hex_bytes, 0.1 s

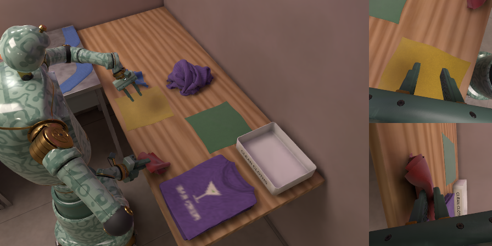R -204 1115 711, 68 44 59, 32 -90 29, 13. L -278 1043 1058, 45 84 -31, -80 22 -56, 38. Base. Camera 1984, -3 77 64, 100 3 0

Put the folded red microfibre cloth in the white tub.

7E78AF83080D7E480DFFF800800800800800800A6C800800800
